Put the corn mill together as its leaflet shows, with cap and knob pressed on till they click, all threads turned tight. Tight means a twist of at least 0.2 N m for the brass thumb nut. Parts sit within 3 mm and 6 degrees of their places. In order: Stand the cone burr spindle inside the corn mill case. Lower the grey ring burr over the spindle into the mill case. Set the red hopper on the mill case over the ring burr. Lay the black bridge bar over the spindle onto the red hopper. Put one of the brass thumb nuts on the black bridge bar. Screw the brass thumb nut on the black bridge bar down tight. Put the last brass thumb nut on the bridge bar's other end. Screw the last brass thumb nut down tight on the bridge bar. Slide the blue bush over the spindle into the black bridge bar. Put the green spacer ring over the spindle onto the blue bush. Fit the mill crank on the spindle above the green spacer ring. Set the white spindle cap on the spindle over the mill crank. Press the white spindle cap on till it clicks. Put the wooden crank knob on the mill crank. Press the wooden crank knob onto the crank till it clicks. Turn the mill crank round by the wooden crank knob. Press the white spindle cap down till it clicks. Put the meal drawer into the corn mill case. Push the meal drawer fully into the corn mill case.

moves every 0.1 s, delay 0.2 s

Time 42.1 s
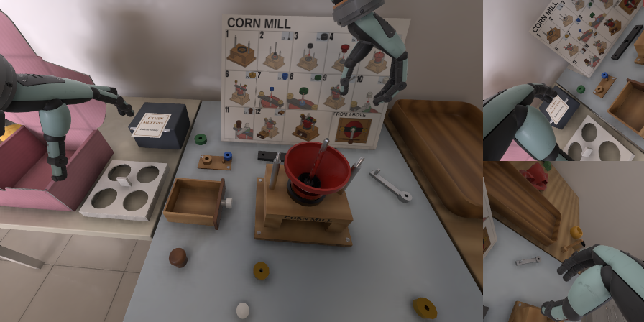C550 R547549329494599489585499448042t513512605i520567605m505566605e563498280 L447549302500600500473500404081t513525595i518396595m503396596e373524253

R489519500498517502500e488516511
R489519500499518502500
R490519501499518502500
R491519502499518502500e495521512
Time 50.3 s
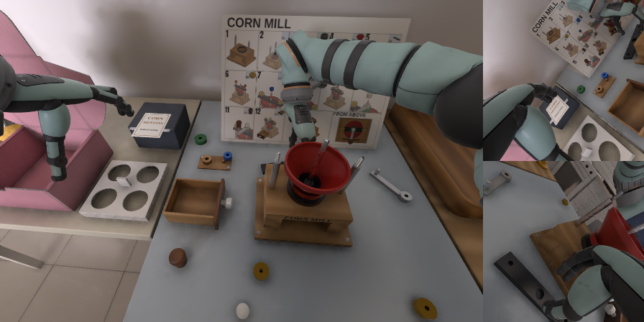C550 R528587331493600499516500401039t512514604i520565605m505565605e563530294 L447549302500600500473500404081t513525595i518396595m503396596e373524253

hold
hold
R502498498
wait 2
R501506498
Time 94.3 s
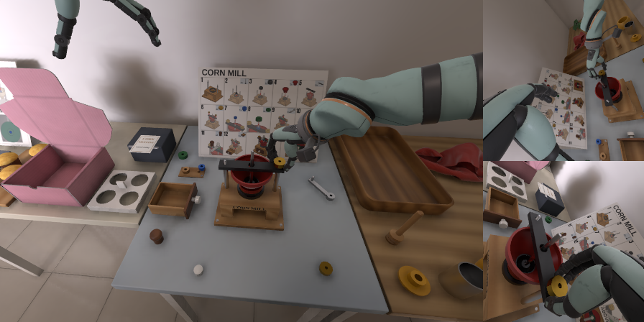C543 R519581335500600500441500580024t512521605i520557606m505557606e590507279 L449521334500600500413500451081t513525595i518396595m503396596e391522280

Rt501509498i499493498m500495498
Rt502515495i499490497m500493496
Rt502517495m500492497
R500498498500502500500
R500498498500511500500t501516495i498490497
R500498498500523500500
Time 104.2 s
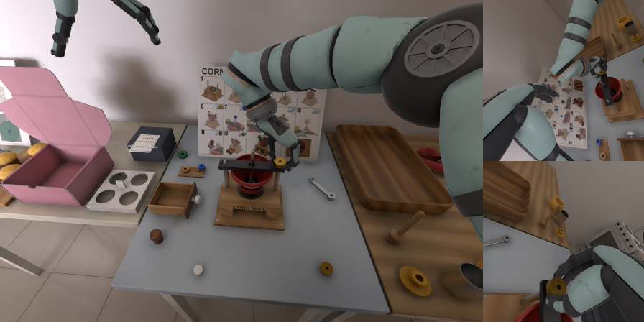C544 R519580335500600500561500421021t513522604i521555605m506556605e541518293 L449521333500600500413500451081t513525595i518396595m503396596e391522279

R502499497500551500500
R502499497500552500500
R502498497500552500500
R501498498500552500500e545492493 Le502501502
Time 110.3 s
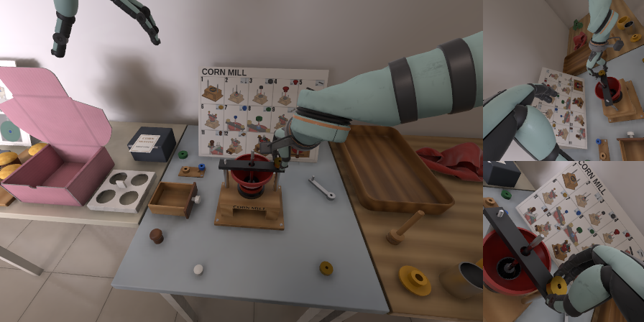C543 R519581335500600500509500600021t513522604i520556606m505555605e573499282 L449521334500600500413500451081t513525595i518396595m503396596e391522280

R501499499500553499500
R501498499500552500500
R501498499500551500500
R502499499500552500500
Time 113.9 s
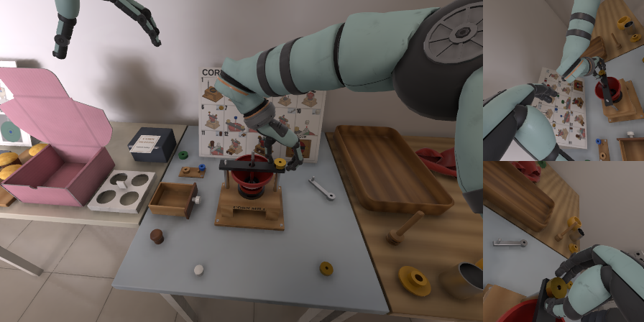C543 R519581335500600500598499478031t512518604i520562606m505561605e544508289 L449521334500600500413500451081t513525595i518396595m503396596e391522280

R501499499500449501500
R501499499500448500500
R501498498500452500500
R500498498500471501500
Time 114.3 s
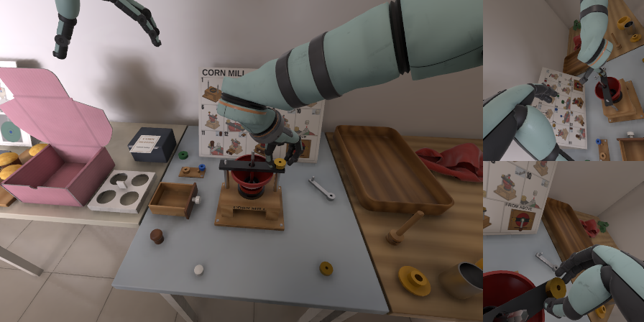C543 R519581336501600500584500555031t512518604i520562606m505561606e556500285 L449521334500600500413500451081t513525595i518396595m503396596e391522280

R501499499500490501500
hold
hold
R500498499t500502501i500496500m500497500
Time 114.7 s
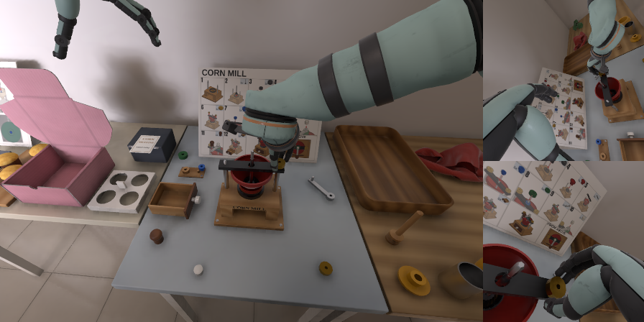C543 R519581335500600500558500582031t512518604i520562606m505561606e562499284 L449521334500600500413500451081t513525595i518396595m503396596e391522280

R501498499500502500500t500504501i500494500m500494500
R501498499500511500500i500493500
R501499499500521500500t500506500i500493500m500494500
R500499500501525500500i500498499m500499499
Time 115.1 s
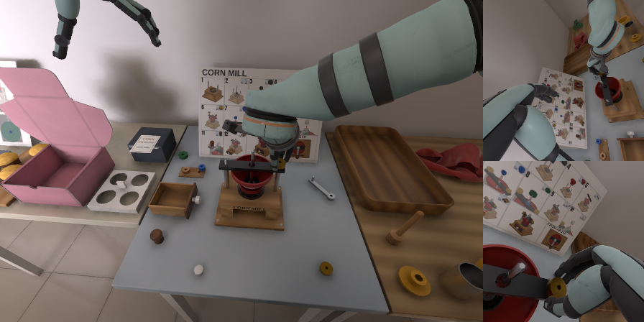C543 R519581336500600500561500579025t512520605i520558606m505557606e560499284 L449521334500600500413500451081t513525595i518396595m503396596e391522280

R500499500501526500500t502514496i499493498m500494497
R500499499500526500500t505527490i498488495m499488494
R501498499500525500500t507536484i497483494m499482492
R502498499500525500500t507533485m499482492
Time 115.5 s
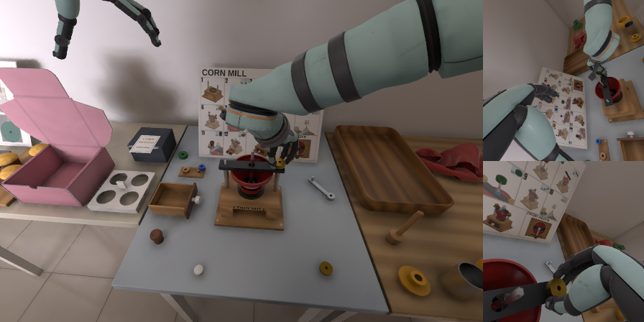C543 R519581336500600500586500551021t511522605i521555605m506557605e552502286 L449522334500600500413500451081t513525595i518396595m503396596e391522280

R502498499500525500500t508533485i497483494m499481492
R502498498500525500500t509533484
R502498498500524500500
R501498498501515500500
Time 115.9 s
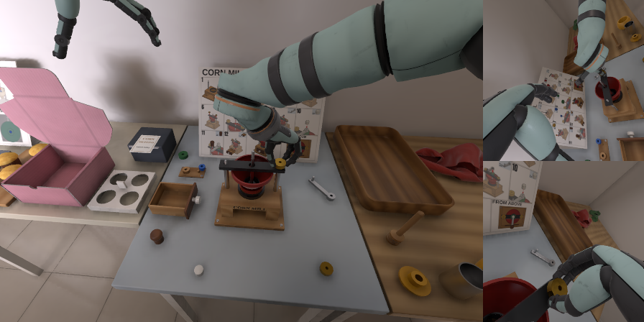C543 R519581336500600500599500515018t508524604i522553605m504555605e546505288 L449521334500600500413500451081t513525595i518396595m503396596e391522280

hold
Rt512533484
hold
hold
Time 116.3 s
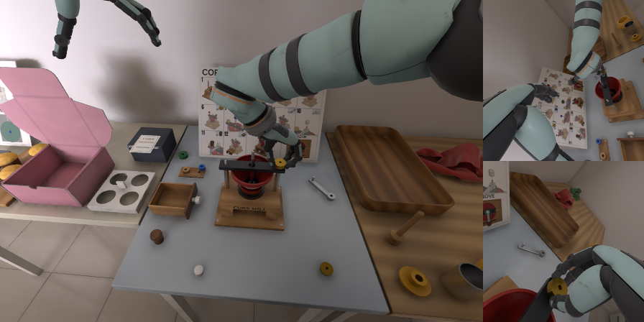C543 R519581336500600500600500497017t508524604i523552605m503555605e544507288 L449521334500600500413500451081t513525595i518396595m503396596e391522280

Rt513533484i495483493m501482491
hold
R502498499
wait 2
Rt510526490i495486494m500486494
R502498499500499500500t504509498i498496499m500495499
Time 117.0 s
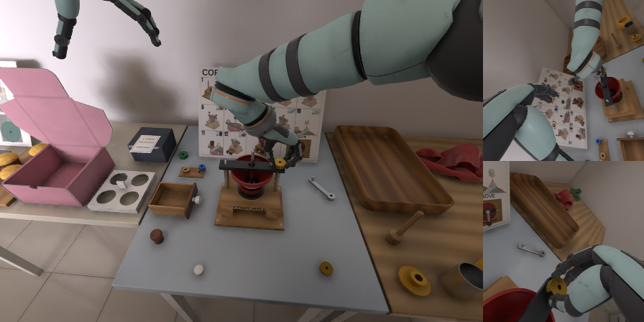C543 R519581336500600500600500498017t509524604i523552605m504555605e544507289 L449521334500600500413500451081t513525595i518396595m503396596e391522280

R502498499500495500500t500499500i500501500m500501500
R501498499500488500500t500499500i501502500
R501498499500475500500t501499500i501502500m500502500
R501498499500464501500t501499500i500502500m500502500
R501498499500459501500t501496500i500506500m500506500
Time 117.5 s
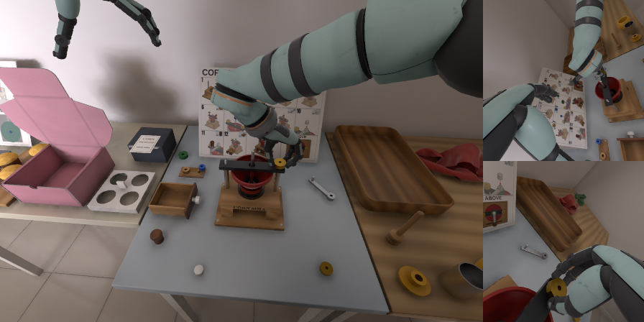C543 R519581336501600500599499513022t508521604i524554605m504557606e547504287 L449521334500600500413500451081t513525595i518396595m503396596e391522280

R502498499500457500500t502495499i498506500m501507499
R502499498500457500500t503496500i498505500m501504500
R501499498500460500500t503499500i497502500m501500500
R500498499500476500500t502501500i498501500
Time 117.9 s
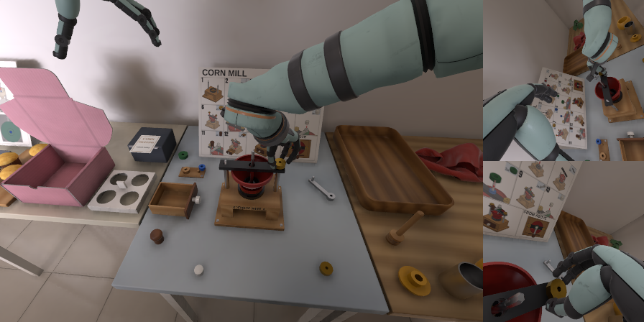C543 R519581336501600500572499569032t510517604i523560605m505563605e559499284 L449521334500600500413500451081t513525595i518396595m503396596e391522280

Rm500498500
hold
hold
R501499498500500501500t500502500i500497500m500497500
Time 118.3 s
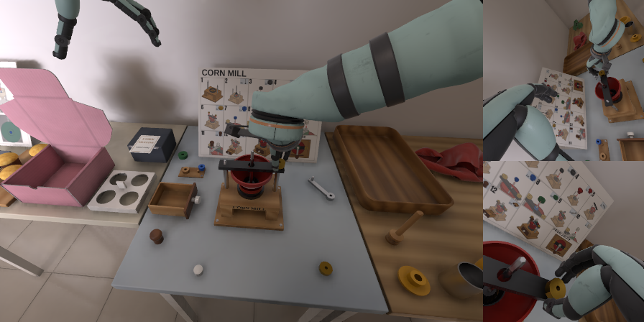C543 R519580336501600500549499587032t513517604i520561605m505562605e564499283 L449521334500600500413500451081t513525595i518396595m503396596e391522280

R502499497500501501500t500504500i500495500m500495500
R502499498500509500500m500495500
R501499499500518500500t500504500i500495500m500495500
R499499499500521500500t500504500i500495500m500495500
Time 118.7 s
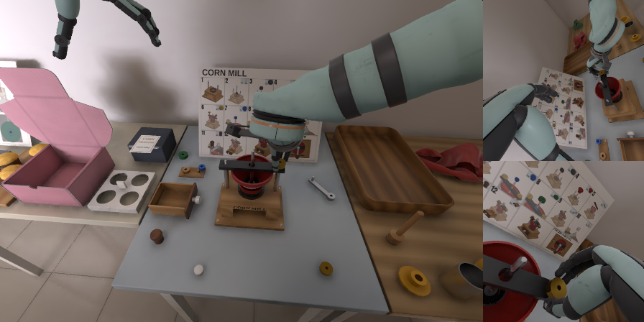C543 R519581335500600500551500586026t513519604i520558605m505558605e563499284 L449521334500600500413500451081t513525595i518396595m503396596e391522280

R499499499500522500500t501500500i499500500m500499500
R500499499500522500500t501512497i499494498m500493497
R501499498500522500500t503524492i498489496m499487494
R501498498500521500500t504532486i498484494m499483491
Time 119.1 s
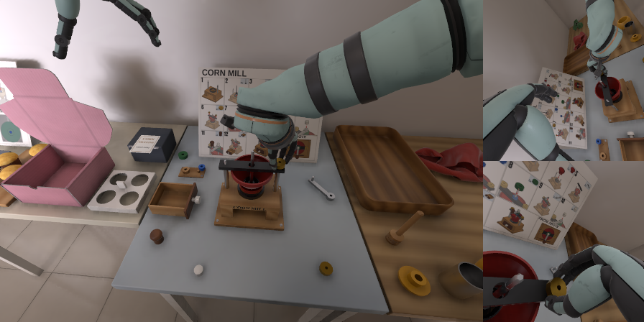C543 R519581336500600500576500565023t512520604i520556606m505557606e556500285 L449522334500600500413500451081t513525595i518396595m503396596e391522280

R501498499500520500500m499483492
R501498498500513500500t506531486i497484494m500481491
Rt509531487
R502498498
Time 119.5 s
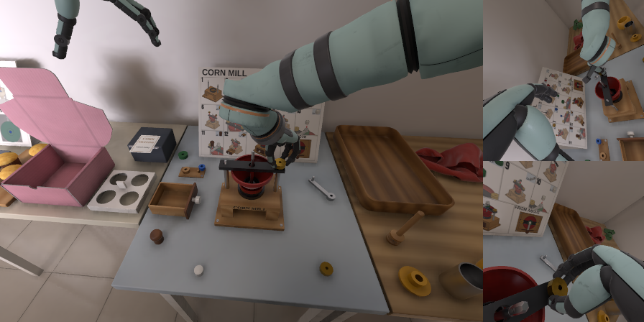C543 R519581336500600500592500540018t508524603i521553605m505556605e550502286 L449522334500600500413500451081t513525595i518396595m503396596e391522280

Rt510531486
hold
hold
Rt511532486
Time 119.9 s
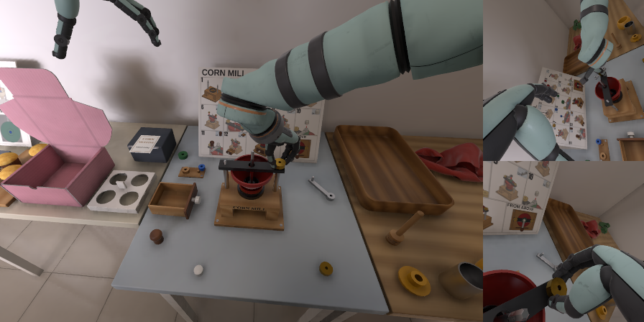C543 R519581336500600500592500539019t509523604i522553605m510556605e550502286 L449521334500600500413500451081t513525595i518396595m503396596e391522280

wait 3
R501498499500508500500t511533485m495480491
R501498499500516500500
R500498499501518500500t512533484m494480490
R500498499501518500500
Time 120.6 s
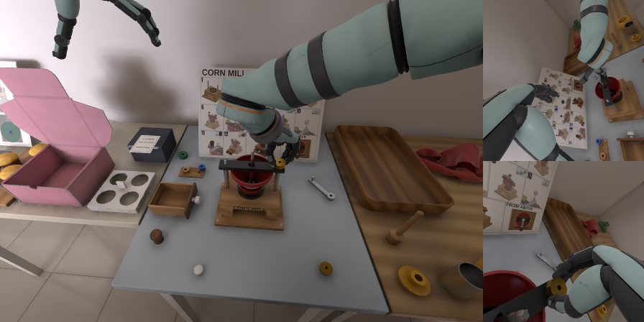C543 R519581336500600499595500531019t509523604i522553605m510556605e548503287 L449521334500600500413500451081t513525595i518396595m503396596e391522280

R501498499500519500500t514533484
R501498500500518500500i496483494m502486494
R501498500500511500500t514532484m504489495
Ri495481493
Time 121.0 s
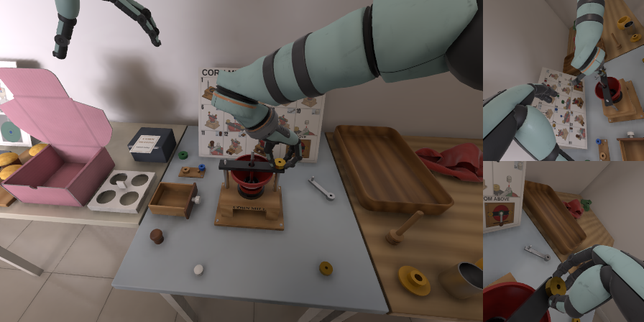C543 R519581335500600500600500505016t509524603i522555605m500550604e545506289 L449521334500600501413500451081t513525595i518396595m503396596e391522280

Rt513531485i494479492m501488494
R502498503501501500500
hold
hold
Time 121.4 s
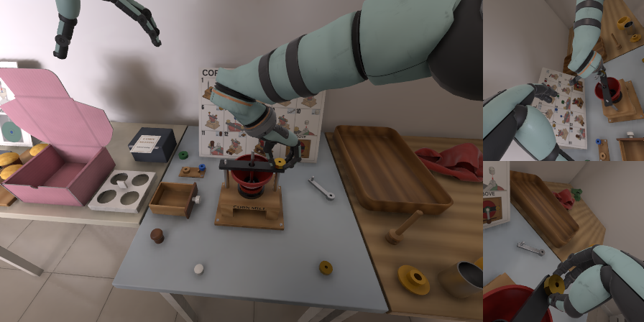C543 R519581335500600499600500499017t511524603i520557606m504551604e544507289 L449521334500600501413500451081t513525595i518396595m503396596e391522281

R501499500500500500500
hold
hold
hold
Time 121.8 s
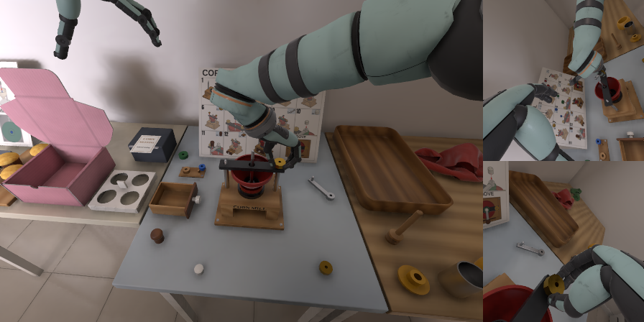C543 R519581335501600500600499498016t512525603i517557606m504550604e544506289 L449521334500600501413500451081t513525595i518396595m503396596e391522281

R502498503t510527488i500481493m500492496
R502498505501499500500t505512497i500492498m500496499
R502498505501495500500t500499500i500501500m500501500
R502498505500488501500i499501500
R502498504500475501500t501499500i499502500m500501500
